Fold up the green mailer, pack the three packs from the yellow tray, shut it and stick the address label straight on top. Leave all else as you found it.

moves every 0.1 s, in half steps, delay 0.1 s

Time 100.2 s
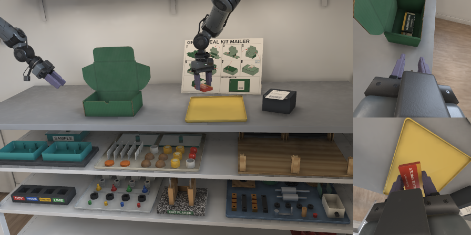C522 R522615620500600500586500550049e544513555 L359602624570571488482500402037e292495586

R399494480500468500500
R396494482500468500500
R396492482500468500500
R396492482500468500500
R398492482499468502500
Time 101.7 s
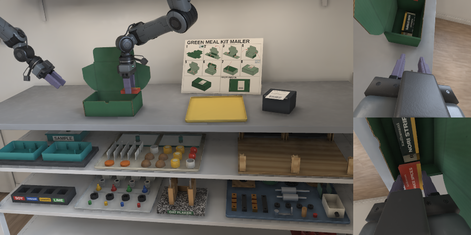C522 R440613617500600500519500598049e503530575 L359602624570571488482500402037e292495586

R397508522
R407506519
R443502512
R482500504
hold
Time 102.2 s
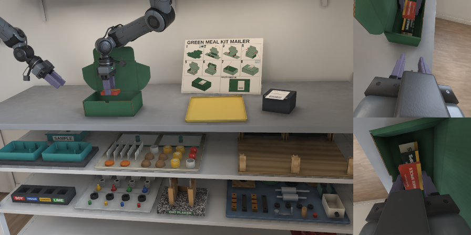C522 R415615623500600500517500598049e482529584 L359602624570571488482500402037e292495586

hold
R498534499
R501568498
R500568500
R500548500500500500518
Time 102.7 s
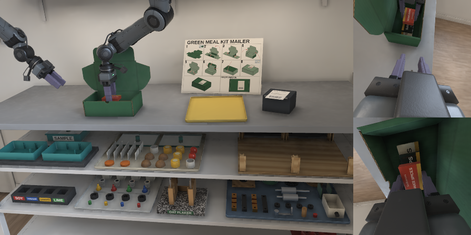C522 R415624622500600500517500598049e481528586 L359602624570571488482500402037e292495586

R501526503
hold
hold
hold
R501500498
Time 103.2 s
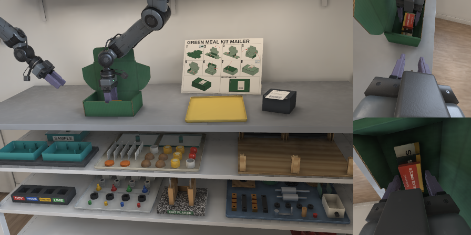C522 R415629623500600500517500598067e478528587 L359602624570571488482500402037e292495586

R501494498
R505460498
R514426496501500503496e546506488
R539430492502500511500
R562450485502498520500
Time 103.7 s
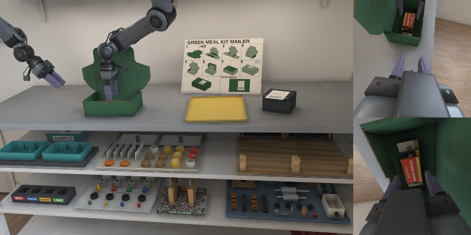C522 R417618622498600501517500598067e484529585 L359602624570571488482500402037e292495586

R582472475502498524496
R592482472503498528500
R598486472504498531496
R600484473504498531500
R598484474504498531496
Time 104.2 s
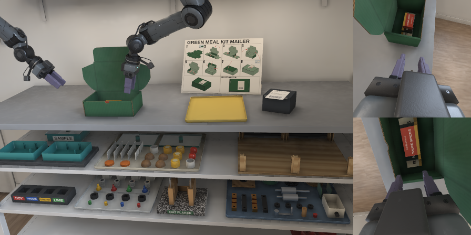C522 R441611615473596504516500599055e517527572 L359602624570571488482500402037e292495586

R596484473504498531500
R598482474504498531496
R599482475504498531500
R597482476504498531496
R598482474504500531500
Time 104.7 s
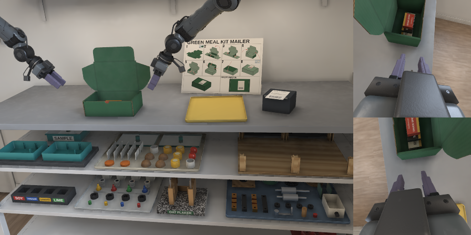C522 R465607609450586507514501599047e544512555 L359602624570571488482500402037e292495586

R598480474505500529496
R593480477505498527500
R555488487502498518496
R516496497
R496500499499500502500
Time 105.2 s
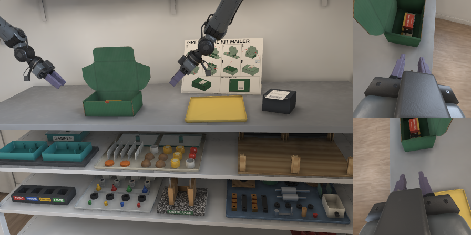C522 R489602603430571509513500599035e556498547 L360602624570571488482500402037e292495586

hold
B500501500
B500510497
B501525493
B503539489
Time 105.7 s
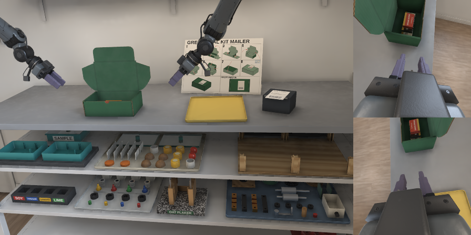C522 R487602603430571509513500599035e554498547 L358602624570570487482500402037e291495587

B504545487
B503542488
B502530491
B500512496
hold
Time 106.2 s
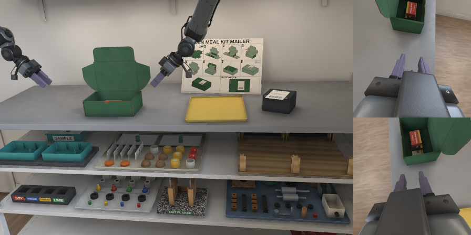C522 R468602604430571512517500599035e534498545 L340602631569571484478500402037e272495597

hold
hold
hold
hold
hold
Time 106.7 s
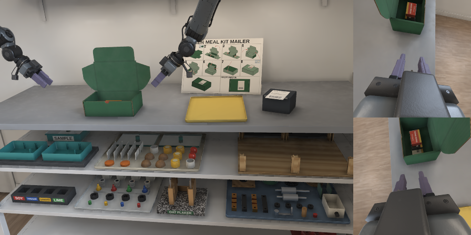C522 R469602604431571512517500598035e534498545 L341602631569571484478500402037e272495597

R495484532 L533484522
R491470563 L565470543500498500500
R494462580 L579462559
R492462573500502500500 L577464552500498500500
R490464573 L577464552500496500500
